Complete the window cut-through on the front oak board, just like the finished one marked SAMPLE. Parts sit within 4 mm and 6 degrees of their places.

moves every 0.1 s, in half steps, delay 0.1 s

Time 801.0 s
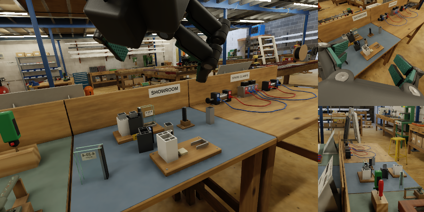C516 R502499311516550585589530465112e588406299

hold
R499508513497504503500
R496520532489508507484
R490532552482514511500e512530555
R488540569477518516500e516542570
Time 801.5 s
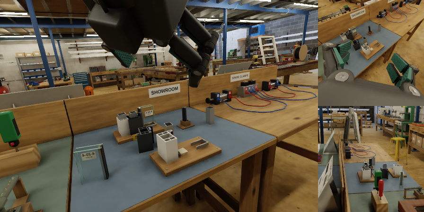C516 R501504319520559578584531456096e589410305

R488546575476518518500e521546577
R488546575474518519500e525550576
R488546575474518519500e527554574
R488548577474518519500e530556571
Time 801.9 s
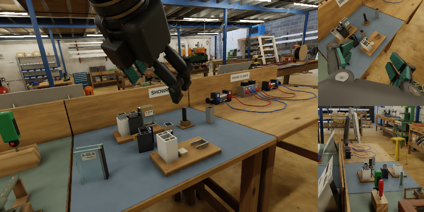C516 R498513333520574564574532440096e593421322

R488548577474516519500e532558568
R487546578474516521500e531560566
R487546578474516521500e532562562
R487548578474514521500e534564560
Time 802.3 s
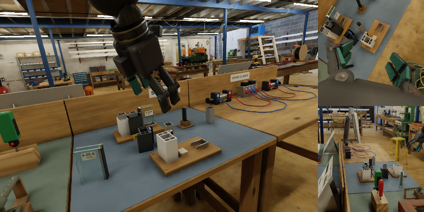C516 R495523350516588545560528425096e599434336

R487548578475514523500e535568557
R487546580475514523500e534568553
R485546580475514523500e531570550
R485546580475512525500e530572546
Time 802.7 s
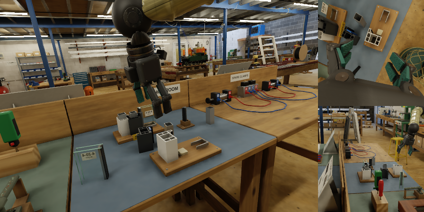C516 R492534368505597526548520414096e606449348

R485548580475512525500e530576544
R485548580475512525500e527578543
R483548581476510527500e524578539
R483548581476510529500e521580536
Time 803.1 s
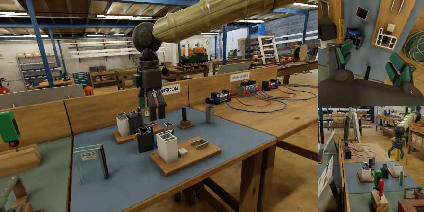C516 R489546388487599504536509407096e611465357

R483550581478510528500e518580532
R485554578480508528500e512584532
R487550561485506522500e508572525
R491544537489504515500
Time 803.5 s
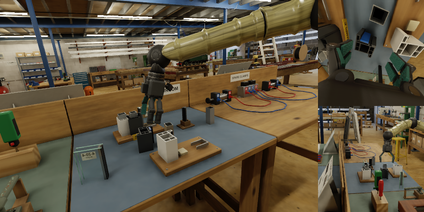C516 R486556402472596492530501405096e613482363

R494528516
hold
hold
hold
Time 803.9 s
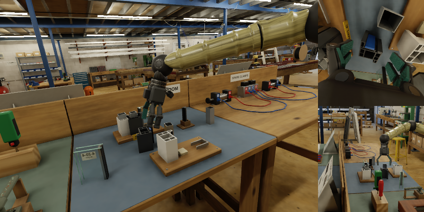C516 R485560404468594491529500404096e613486364

hold
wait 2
R498498499
R498498499
hold
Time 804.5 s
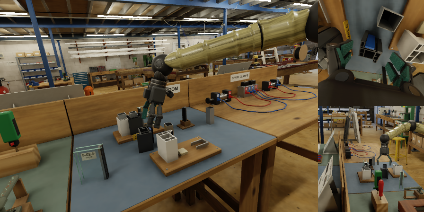C516 R485560404468594491529500404096e613485364

hold
R495518497
R491536496
R488544495500500502500
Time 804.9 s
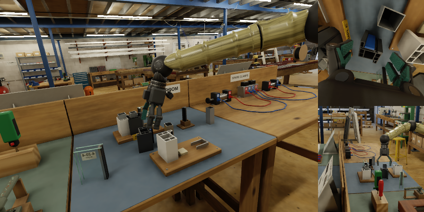C516 R484563404468594491529500404096e612487365

R491538496
R493530496e495520505
R493522498
R496514499
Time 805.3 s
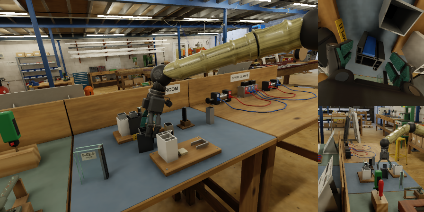C516 R482570403468594491529501404096e611490366

hold
hold
R500498498500500500460
R500500498500500500460
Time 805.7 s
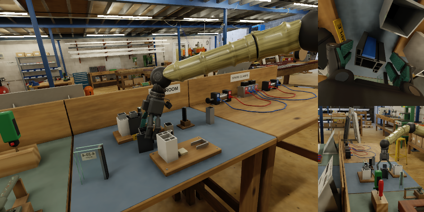C516 R482571403468594491529501404092e611491366

R500500498500500500460
R500498500500500500460
R500498500500500500490
R500498498500500500490
R500498498500500500490
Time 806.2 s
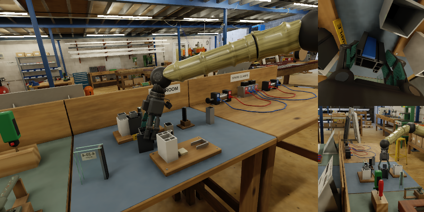C516 R482571403468594491529501404070e611491366

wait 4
R500472500
R503442497
R513414493500498500500e520466491
R526404489e532466490
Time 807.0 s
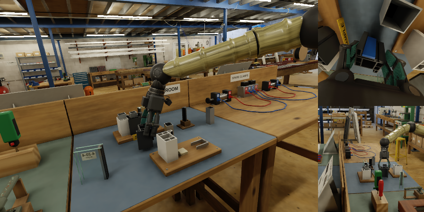C516 R483563403468594491529501404070e613486364

R548410484498496500500
R566422477498492500500
R581444471500490500500
R591462467500490498500e593492483
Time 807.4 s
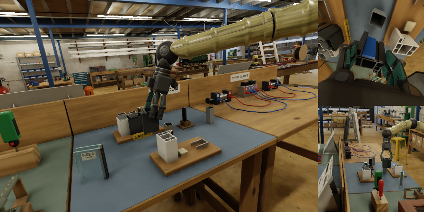C516 R494545399468594489533501406070e627479361

R598482463498490499500e597506482
R600496462498488499500e598512479
R591518459498488499500e590518479
R575536454500488498500e576526483
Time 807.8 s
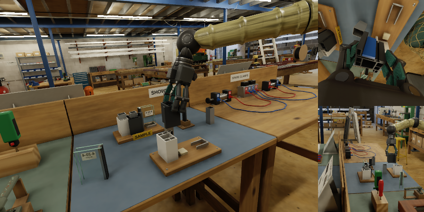C516 R515542391469594487540501408070e648481357

R545560458500492498500
R516572465498494500500
R494566475
R488548484
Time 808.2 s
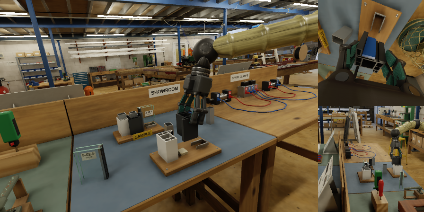C516 R523555383470594485545500411070e654486356

R492526492
R497512497
hold
hold
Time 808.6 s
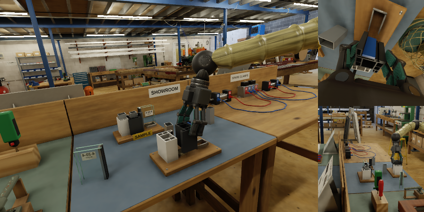C516 R522561382470594485545500411070e653487357

hold
R490498494
R483500492
R481502490e485502506
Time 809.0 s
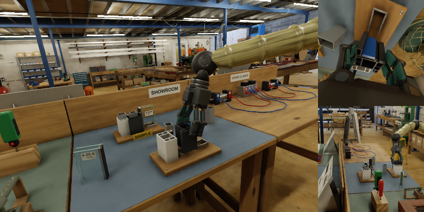C516 R521561382470594485545500411070e652487357

R485502491e489504505
R493504496e493502504
R498506499e497504503
R500510500
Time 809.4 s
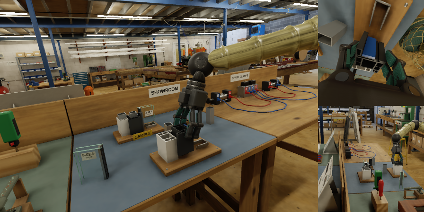C516 R518562380470594485546500411070e650487358

R500512498
R500512498
R500514498
R500512500
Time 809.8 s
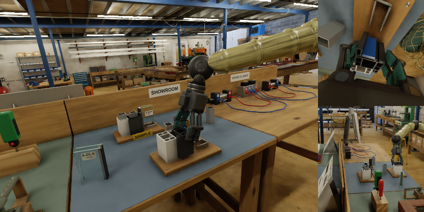C516 R518565380470594485545500411070e650488359

R500508500
hold
R500500498
hold
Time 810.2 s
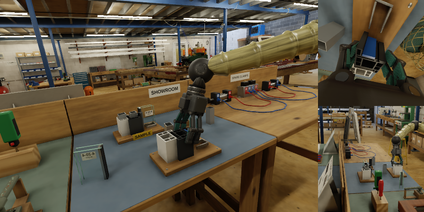C516 R518566380470594485546501411070e650489359

hold
R500500498500500498512
hold
hold
hold
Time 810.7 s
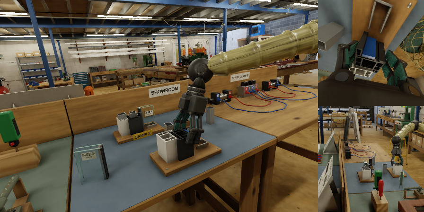C516 R518567380470594485546500411082e649488359

hold
hold
R498474500
R500448502
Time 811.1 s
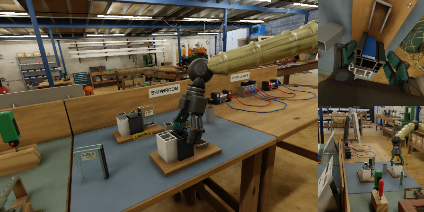C516 R518565380470594485546500411082e649488358

R511440518503500495500e506480492
R524450539506500490475e500482494
R539466566508498483500e493480496
R550482584511498479500e485480500
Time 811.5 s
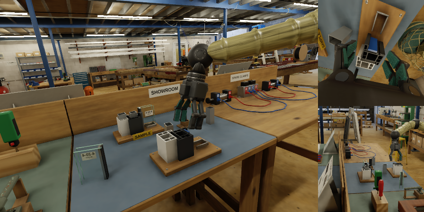C516 R523554389477597488546500411064e650483357

R554492594512498474500e480482501
R554494594514498474500e476482502
R556496593514498474500e474484502
R556496593515498476500e470486505
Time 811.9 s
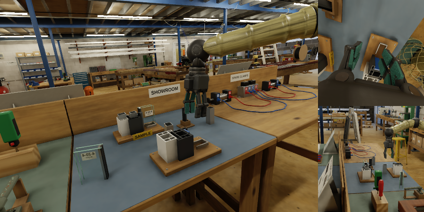C516 R535553409494600497547500412057e645480357

R557496595515498476500e468488506
R557496595514498474500e465490507
R555496595514498474500e462490505
R555498595516498473500e462492505
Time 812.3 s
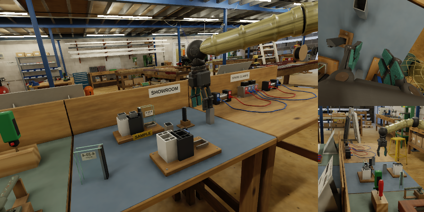C516 R549552433514599507548499413057e638478359

R556500591516498475500e463496507
R552506584515498478500e465502509
R538516563512498483500e471508509
R522524540507498488500
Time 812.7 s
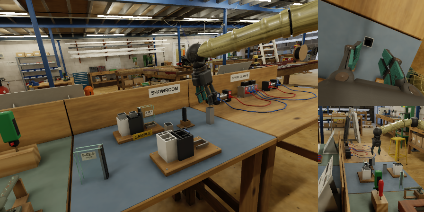C516 R558553448527595515549500413057e631478360

R509516518
R501504504
hold
R500500498502500500500
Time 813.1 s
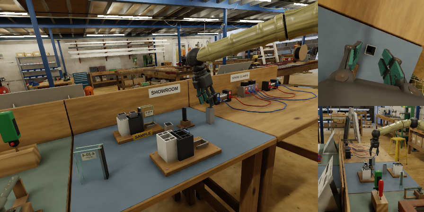C516 R559555450529594517550500413057e630479361

R500504500
R502522501
R507540504
R507542504
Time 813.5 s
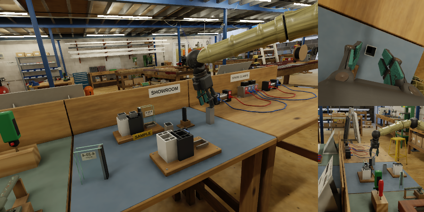C516 R560560451529594517550500413057e630481361

R507532504
R502516501
hold
hold
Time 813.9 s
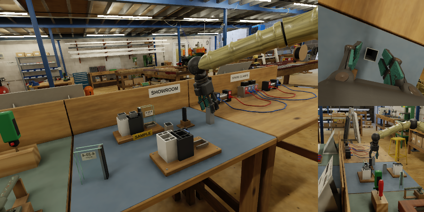C516 R561565451529594517550500413057e630482362

R500498498500500500460
R500498498500500500460
R500498498500500500460
R500498498500500500466
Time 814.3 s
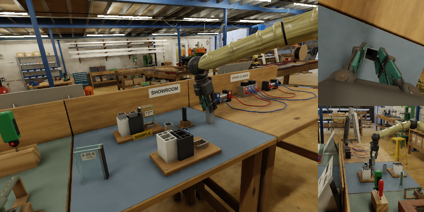C516 R561564451529594517550500413030e630482362

hold
hold
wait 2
R494478491500496500500e508496498
R487458481500490500500e513484493
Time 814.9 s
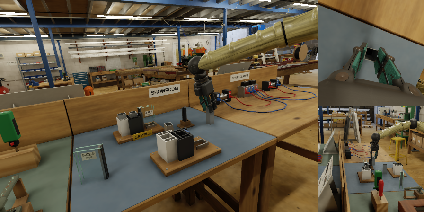C516 R560563451529594517551500414030e631482361

R476452463500480500500e520476489
R466458449500470500500
R463466443500466500500
R463470441500466500500
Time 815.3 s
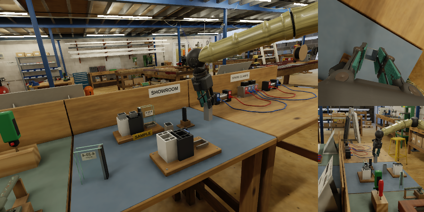C516 R554555441525594523567501426030e636476359

R460474440498466500500e522484488
R460476440498464500500e520490491
R463476441500464500500e520488491
R463476441500466500500e516488492
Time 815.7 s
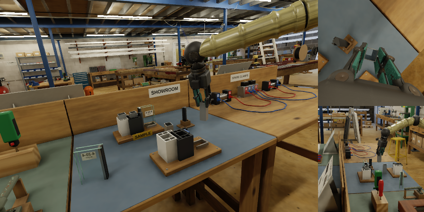C516 R545549427517594530586501449030e641473356

R460474440498466500500
R460476440498464500500
R463476441500464500500
R463476441500466500500e511492493
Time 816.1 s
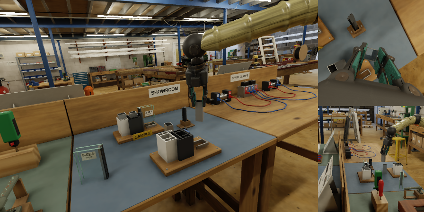C516 R538544415510594533595500470030e643469354

R462476439498466500500e509492494
R463478441498466500500e507492494
R463476441500466500500e505492495
R460474440500464500500e503492495
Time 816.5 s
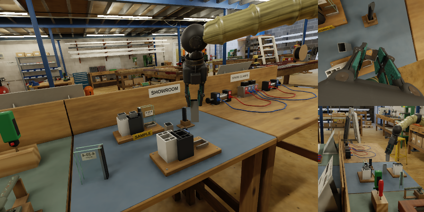C516 R530540403501594534600500495030e645468353

R460474440498464500500e499490496
R463476441498466500500e499490496
R463478441500466500500e497492497
R462484439500466500500e496494499
